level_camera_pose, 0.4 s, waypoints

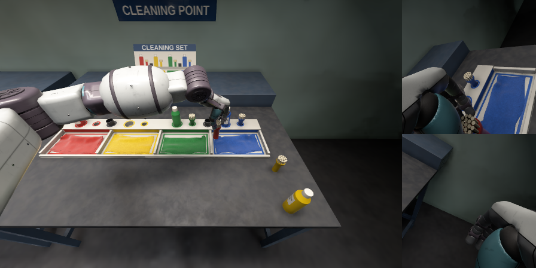R 746 377 224, 0 100 0, 20 0 98, 56, tips 22 20 153, 30 96 155, 6 96 154. L 76 431 490, 0 100 0, -64 0 -77, 29, tips 22 -33 153, 30 -82 154, 6 -82 154. Base. Head 0 46. Camera 636, 0 72 70, 100 0 0
R687594306500600500520500598056t500500500i500500500m500500500 L519608372500600500436500423029t500500500i500500500m500500500 B500500500 E500500

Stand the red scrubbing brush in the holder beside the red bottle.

R687594306500600500520500598055i500499500 L494608375500600500445500417014t500490498i500508498m501505498
